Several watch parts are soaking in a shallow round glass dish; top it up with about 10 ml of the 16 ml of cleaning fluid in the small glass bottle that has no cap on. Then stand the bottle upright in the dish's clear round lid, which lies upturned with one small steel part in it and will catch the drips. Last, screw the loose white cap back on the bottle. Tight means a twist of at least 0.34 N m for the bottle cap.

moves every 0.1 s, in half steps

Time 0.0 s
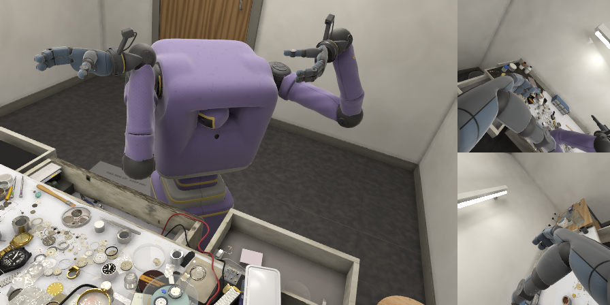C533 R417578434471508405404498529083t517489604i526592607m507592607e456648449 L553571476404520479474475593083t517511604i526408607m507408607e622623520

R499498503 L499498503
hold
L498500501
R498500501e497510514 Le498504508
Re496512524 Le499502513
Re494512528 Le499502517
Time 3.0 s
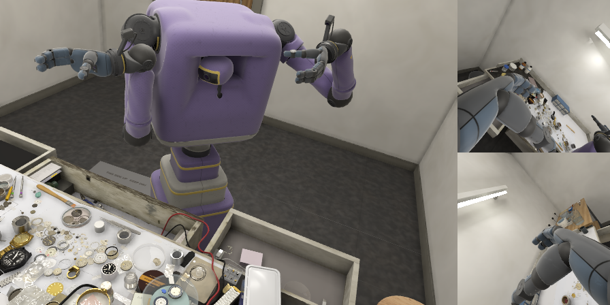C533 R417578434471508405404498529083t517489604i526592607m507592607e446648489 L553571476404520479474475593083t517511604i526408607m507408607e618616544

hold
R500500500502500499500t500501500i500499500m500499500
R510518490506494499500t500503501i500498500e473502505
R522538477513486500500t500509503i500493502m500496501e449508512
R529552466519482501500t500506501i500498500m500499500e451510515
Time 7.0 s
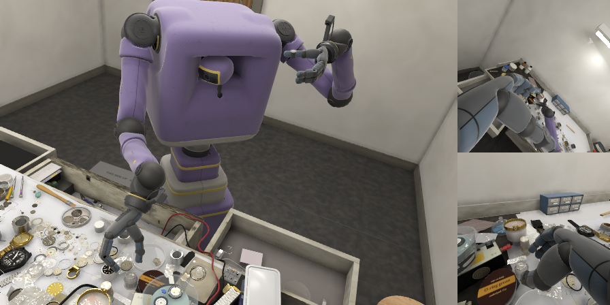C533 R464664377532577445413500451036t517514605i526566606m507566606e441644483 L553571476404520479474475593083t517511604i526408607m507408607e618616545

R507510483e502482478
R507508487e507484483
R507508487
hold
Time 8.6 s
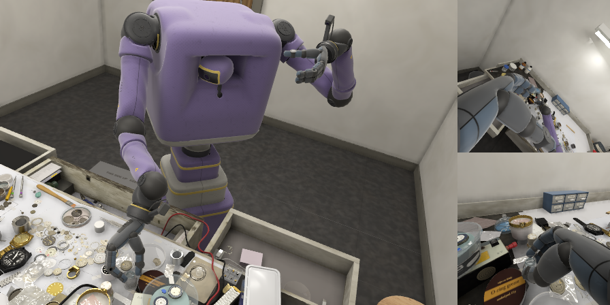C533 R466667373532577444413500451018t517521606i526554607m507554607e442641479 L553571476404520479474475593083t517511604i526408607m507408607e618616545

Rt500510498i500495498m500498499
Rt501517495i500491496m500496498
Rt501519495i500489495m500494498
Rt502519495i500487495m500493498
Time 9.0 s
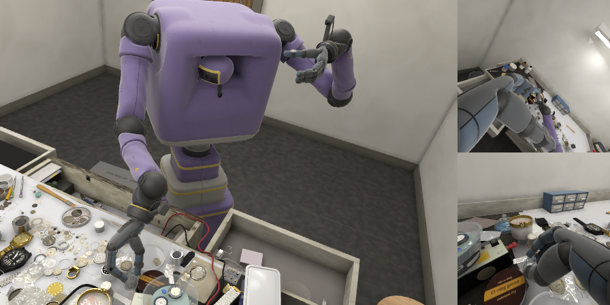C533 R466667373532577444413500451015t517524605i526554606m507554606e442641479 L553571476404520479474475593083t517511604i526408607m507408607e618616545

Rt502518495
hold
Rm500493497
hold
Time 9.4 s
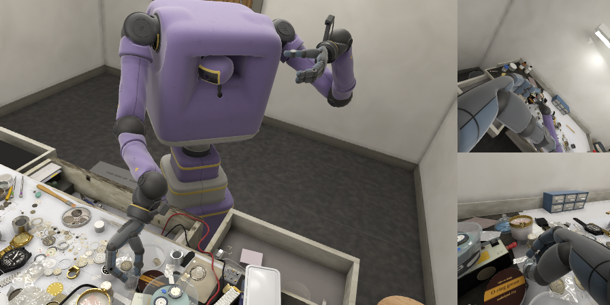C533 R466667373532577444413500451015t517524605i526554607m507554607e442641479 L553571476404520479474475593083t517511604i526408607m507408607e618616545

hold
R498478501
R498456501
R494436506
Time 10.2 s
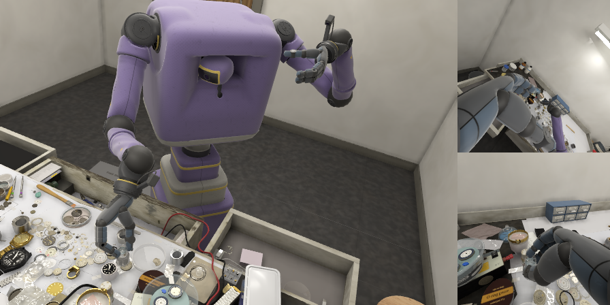C533 R459652379540577450421500438014t517524605i526554607m507554607e434643482 L553571476404520479474475593083t517511604i526408607m507408607e618616545

R450496546499464498500e408514536
R448498547500464500500e406504536
R448498547502464499500e408494536
R448500547501464497500
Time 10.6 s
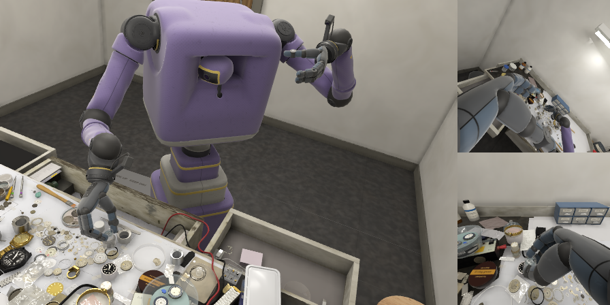C533 R449653389552577463441500419014t517524605i526554607m507554607e413644490 L553571476404520479474475593083t517511604i526408607m507408607e618616545

R448500547499464498500
R448498547500464500500
R448498547500464500500
R450500546502464499500
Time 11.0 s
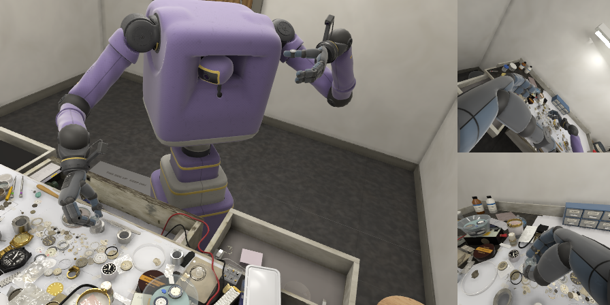C533 R438653400560577478466500406014t517524605i526554607m507554607e394639500 L553571476404520479474475593083t517511604i526408607m507408607e618616545

R452500546502466499500
R455500543501470502500
R459500541500474509500
R464502538503486521500
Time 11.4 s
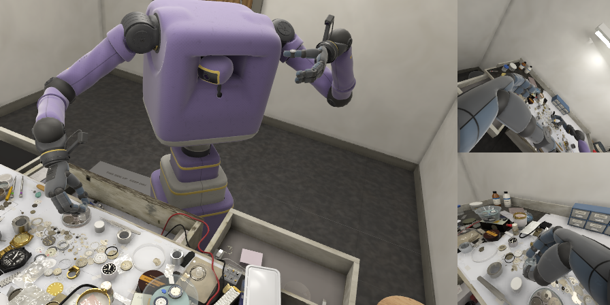C533 R428654409559580491486500401014t517524605i526554607m507554607e382630506 L552571476404520479474475593083t517511604i526408607m507408607e618616545

R469506535505496529500
R471506534505498534500
R473508533506500536500
R473508530505500534500
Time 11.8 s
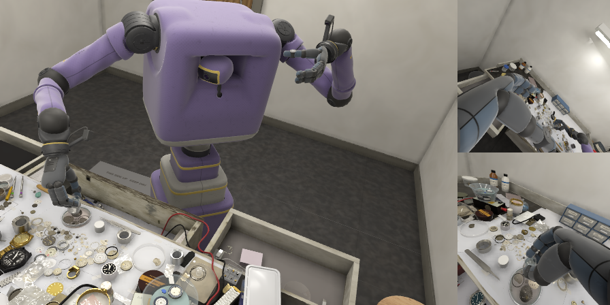C533 R421657416536593495487500401014t517524605i526554607m507554607e376624510 L552571476404520479474475593083t517511604i526408607m507408607e618616545

R478506526503500530500
R486502517503500519500
hold
Rt503518494
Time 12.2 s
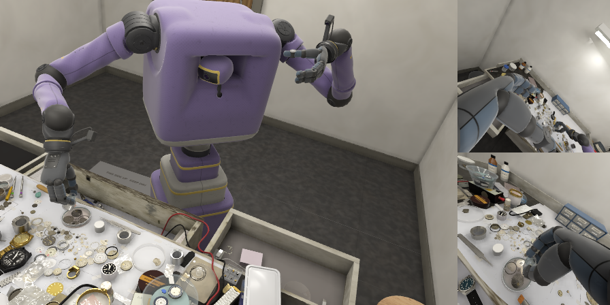C533 R418658419526597497487500401014t517524605i526554607m507554607e374622510 L552571476404520479474475593083t517511604i526408607m507408607e618616545

hold
hold
hold
R502498504
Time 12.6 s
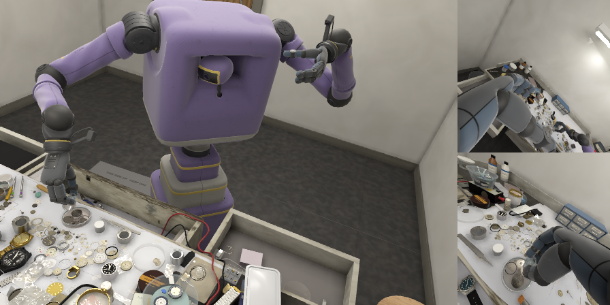C533 R418658419526597497487501401014t517524605i526554607m507554607e374622510 L552571476404520479474475593083t517511604i526408607m507408607e618616545

hold
R502498504
hold
hold
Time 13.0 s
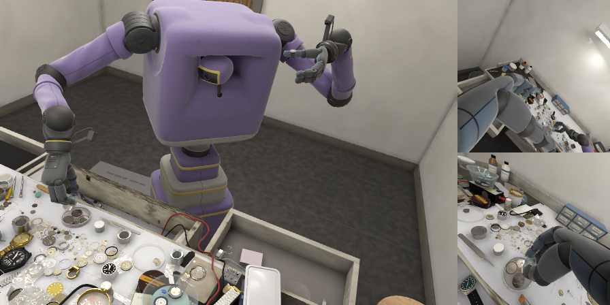C533 R419658419526597497487501401014t517524605i526554607m507554607e375622510 L552571476404520479474475593083t517511604i526408607m507408607e618616545

hold
hold
hold
hold
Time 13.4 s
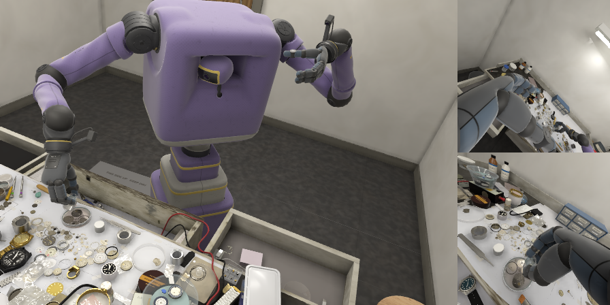C533 R419658419526597497487501401014t517524605i526554607m507554607e375622510 L553571476404520479474475593083t517511604i526408607m507408607e618616545

hold
R504500503500500513500
R505502502502498524500
R507502501502498529500
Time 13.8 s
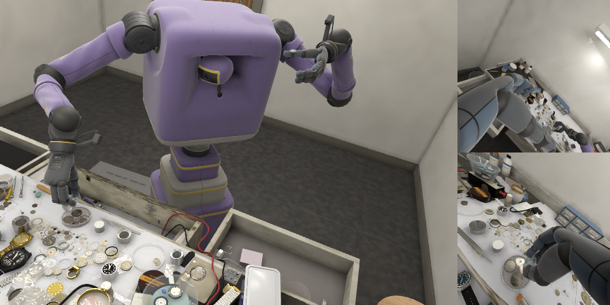C533 R419659419514599498487500401014t517524605i526554607m507554607e375621508 L553571476404520479474475593083t517511604i526408607m507408607e618616545

R505504502502500529500
R505504502502500529500
R505504502503498530500
R507504501503498530500
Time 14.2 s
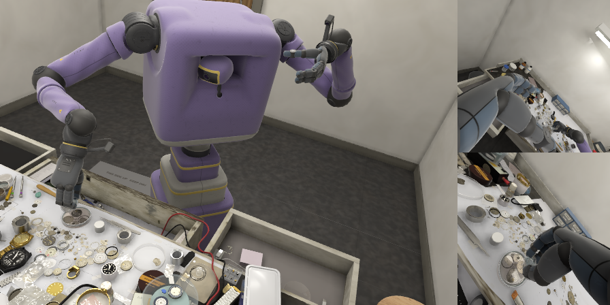C533 R420661418491600500488499401014t517524605i526554607m507554607e377620501 L552571476404520479474475593083t517511604i526408607m507408607e618616545

R507504501502498529500
R505504502504498528500
R505504502504500528500
R505502502504500528500
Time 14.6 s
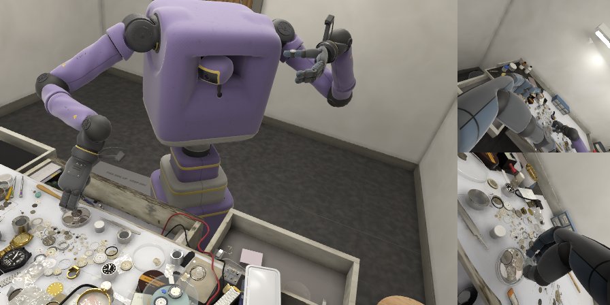C533 R420662418470595503488499401014t517524605i526554607m507554607e381622495 L552571476404520479474475593083t517511604i526408607m507408607e618616545

R505502502504500528500
R507504501504500528500
R508504502503500526500
R506504503503498526500
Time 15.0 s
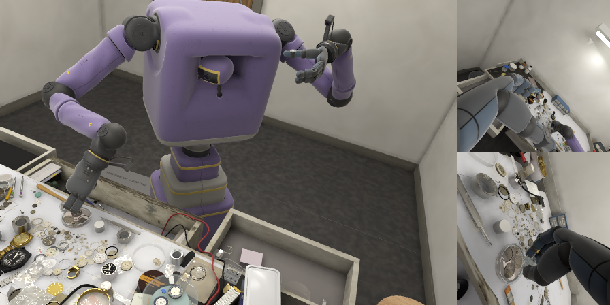C533 R421663418452587505488500401014t517524605i526554607m507554607e387626490 L553571476404520479474475593083t517511604i526408607m507408607e618616545

R505504502502498524500
R504504500503500521500
R504504503502500520500
R504502503501500515500
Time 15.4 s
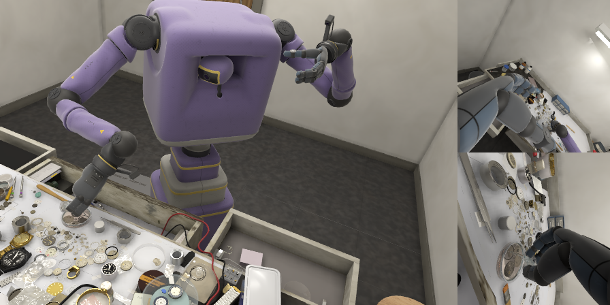C533 R421665418438578507488500401014t517524605i526554607m507554607e392628487 L553571476404520479474475593083t517511604i526408607m507408607e618616545

R504502503500500513500
R503500501501500511500
R501500502502500508500
R499500503500500504500
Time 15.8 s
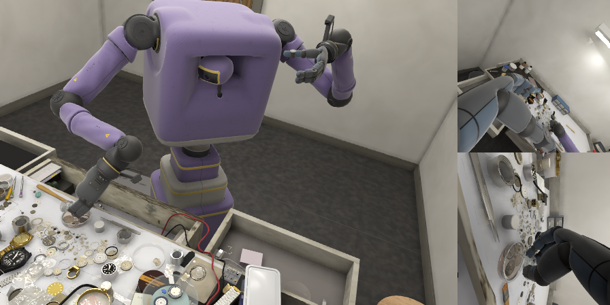C533 R422665418433573508488500401014t517524605i526554607m507554607e395629486 L553571476404520479474475593083t517511604i526408607m507408607e618616545

Rt504518494
hold
R501496502
hold
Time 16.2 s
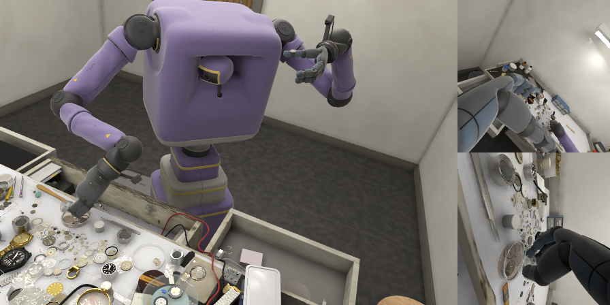C533 R422665418432573508488500401014t518524605i526554607m507554607e395629486 L553571476404520479474475593083t517511604i526408607m507408607e618616545

hold
hold
hold
hold
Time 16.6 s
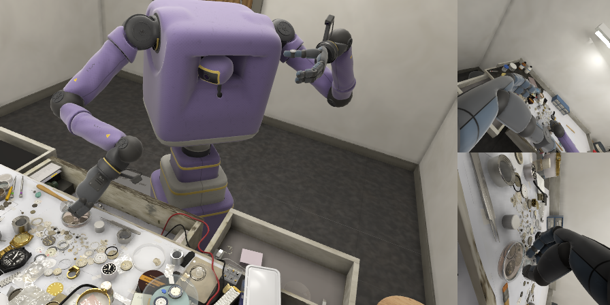C533 R422665418432573508488500401014t518524605i526554607m507554607e395629486 L553571476404520479474475593083t517511604i526408607m507408607e618616545

hold
hold
R496492502499500489500
R495488503496500477500
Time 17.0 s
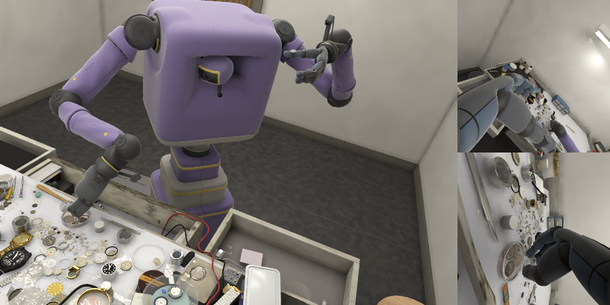C533 R422665418437577507488499401014t518524605i526554607m507554607e394629486 L553571476404520479474475593083t517511604i526408607m507408607e618616545

R493486504496500468500
R493484504496500463500e462476518
R492484502496500463500
R492484502496502463500
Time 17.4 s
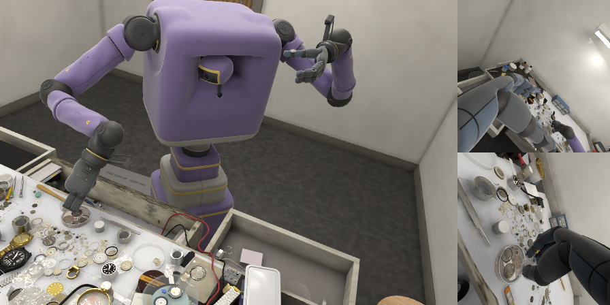C533 R421662418459591504488499401014t518524605i526554607m507554607e386624491 L553571476404520479474475593083t517511604i526408607m507408607e618616545

R493486504496502463500
R493486504494500464500
R494486501493500463500
R499486498495502462500
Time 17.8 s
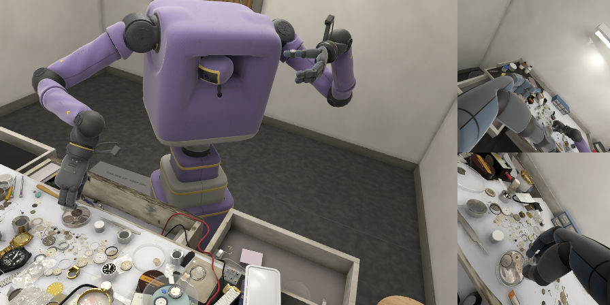C533 R420660418487599500488499401014t518524605i526554607m507554607e378619497 L553571476404520479474475593083t517511604i526408607m507408607e618616545

R514486492496500463500
R526486486496500463500t502517494i500487494
R534486484494500464500
R536486483494500464500
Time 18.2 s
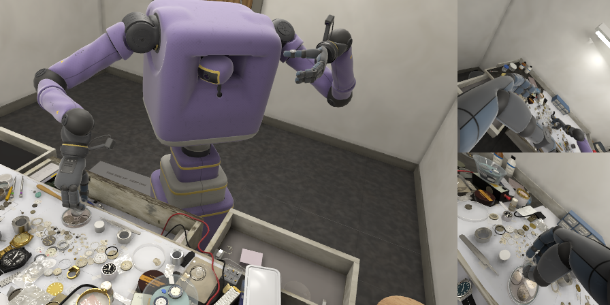C533 R427658414515599497488499401014t517523605i526554606m507553606e378621500 L553571476404520479474475593083t517511604i526408607m507408607e618616545

R536488483496502463500
R536490483496502463500
R536490483494500464500
R536490483494500464500
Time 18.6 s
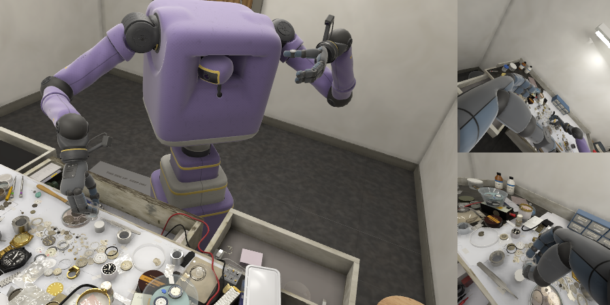C533 R436656410541591494487499401014t517523605i526553606m507553606e382627501 L552571476404520479474475593083t517511604i526408607m507408607e618616545

R536490483494500464500
R540492481495500466500
R562492471496500477500
R584492461
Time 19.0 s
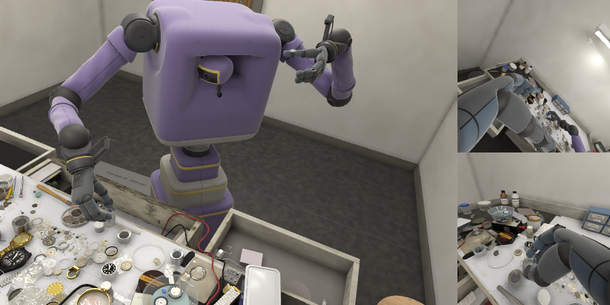C533 R448654403559580491487499401014t517523605i526553606m507553606e389633498 L552571476404520479474475593083t517511604i526408607m507408607e618616545

R594492455
R594496455
R582508462
R566522471
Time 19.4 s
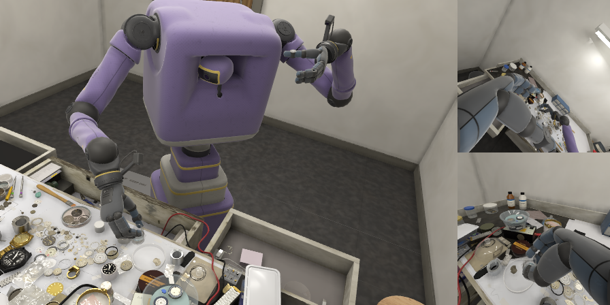C533 R467656394559580491487499401014t517523605i526553606m507553606e405637486 L553571476404520479474475593083t517511604i526408607m507408607e618616545

R539534483
R512538498
R499524503
hold
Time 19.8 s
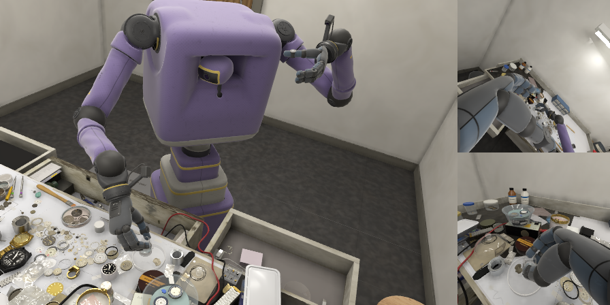C533 R470662392559580491487499401014t517523605i526553606m507553606e411639485 L553571476404520479474475593083t517511604i526408607m507408607e618616545

R499498503
hold
hold
hold
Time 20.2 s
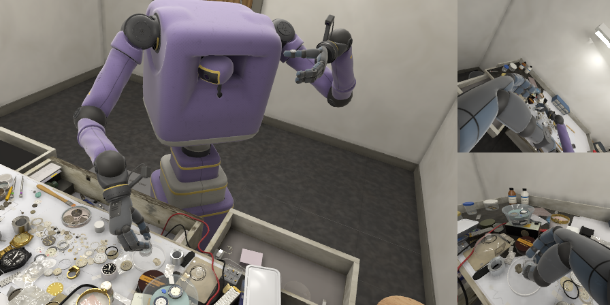C533 R470662392559580491487499401014t517523605i526553606m507553606e411639485 L553571476404520479474475593083t517511604i526408607m507408607e618616545

hold
hold
hold
R499504503
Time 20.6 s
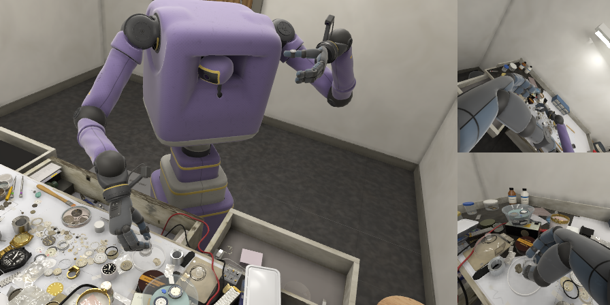C533 R470663392559580491487499401014t517523605i526553606m507553606e411639485 L553571476404520479474475593083t517511604i526408607m507408607e618616545

R501510502498500501500
R501514502
R501512502498500501500
R501512502
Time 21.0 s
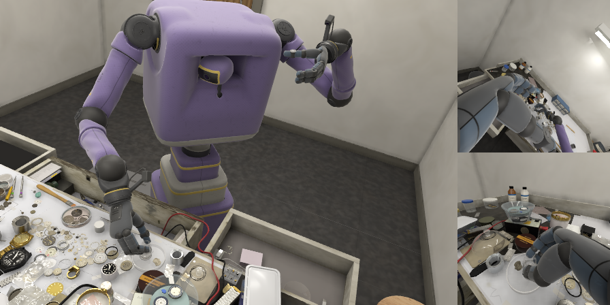C533 R470666392558581490487498401014t517523605i526553606m507553606e412640486 L553571476404520479474475593083t517511604i526408607m507408607e618616545

R501510502498500501500t502514496i500491496m500495498
R499506503t501505499i500497499m500498499
Rt500499500i500501500m500501500
Rt500497500i500503500m500503500
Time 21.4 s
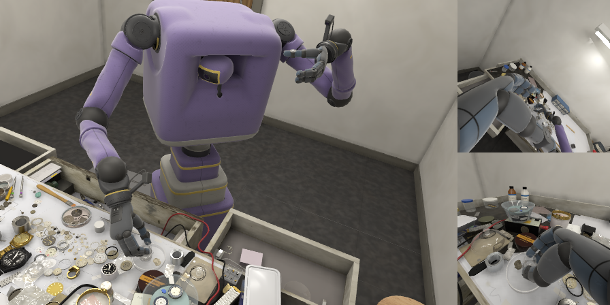C533 R470667392558581489487497401017t517522605i526555606m507555606e412641486 L553571476404520479474475593083t517511604i526408607m507408607e618616545

Rt500495500i500505500m500505500
Rt500490500i500512500m500512500
Rt499492500i500510500m500513500
Rt499496500i500506500m500507500
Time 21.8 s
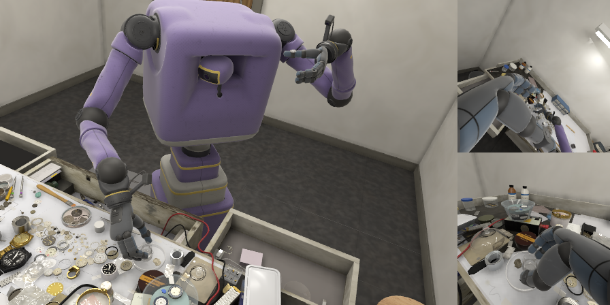C533 R470668392558581490487497401037t517514605i526566606m507566606e412641486 L553571476404520479474475593083t517511604i526408607m507408607e618616545

Rm500501500
Rt500501500
hold
hold
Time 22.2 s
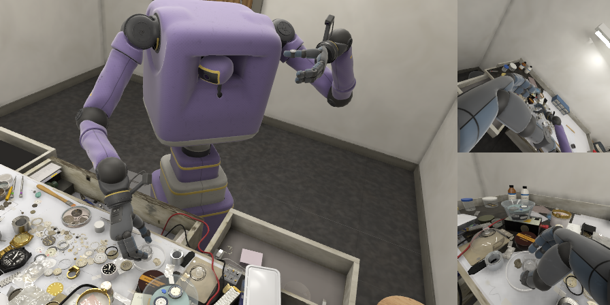C533 R470668392558581490487497401036t517514605i526566606m507566606e412641486 L553571476404520479474475593083t517511604i526408607m507408607e618616545

hold
hold
R498496501
hold
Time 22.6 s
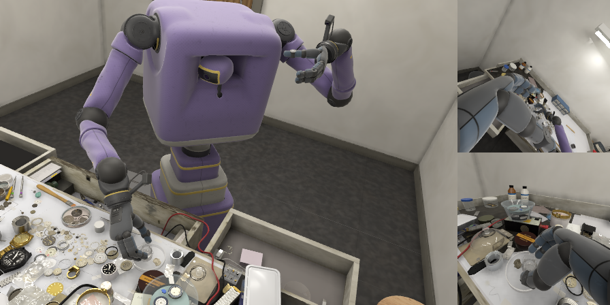C533 R470668392558581490487497401036t517514605i526566606m507566606e412641486 L553571476404520479474475593083t517511604i526408607m507408607e618616545

hold
hold
R495472503
R487448505
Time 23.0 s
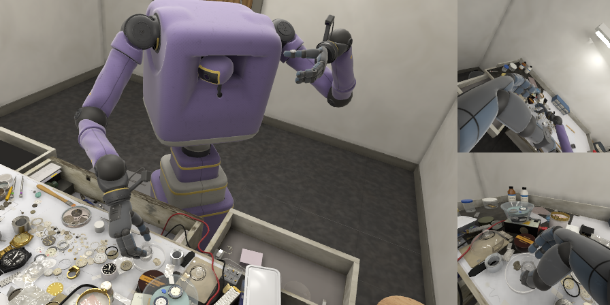C533 R469664392558581489487497401036t517514605i526566606m507566606e411640486 L553571476404520479474475593083t517511604i526408607m507408607e618616545

R478440510501500506500
R470444516503500514500
R461458524504502523500
R455474529505502529500e463472495
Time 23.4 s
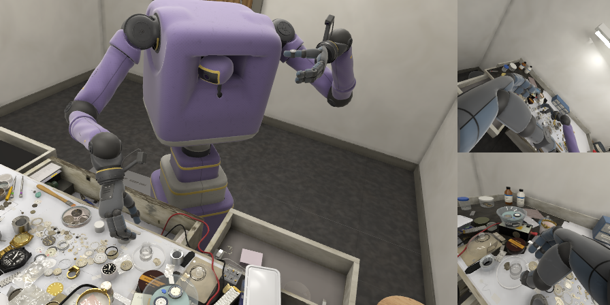C533 R461654396547588491486497401036t517514605i526566606m507566606e405636485 L553571476404520479474475593083t517511604i526408607m507408607e618616545

R453486530507502533500
R451492531507504533500t500499500i500501500m500501500
R448504535507504533500
R445516537508502532500
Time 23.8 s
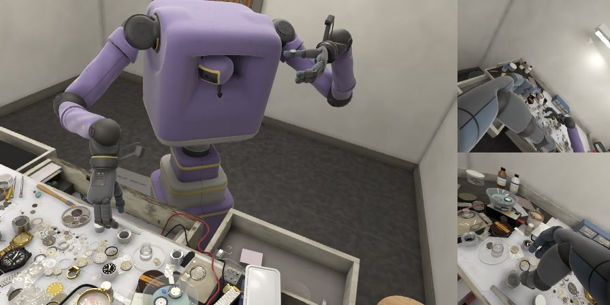C533 R450655403523597495484499401037t517514605i526567606m507567606e397631486 L553571476404520479474475593083t517511604i526408607m507408607e618616545

R445526537508502532500i500501500m500501500
R447532533507502530500t500499500i500501500m500501500
R457528530504502525500
R469520522503502519500
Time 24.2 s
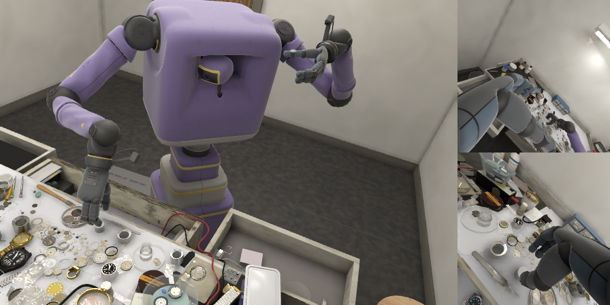C533 R439661410503600499482500402039t517513605i526567606m507567606e391628489 L553571476404520479474475593083t517511604i526408607m507408607e618616545

R483510511
hold
hold
hold
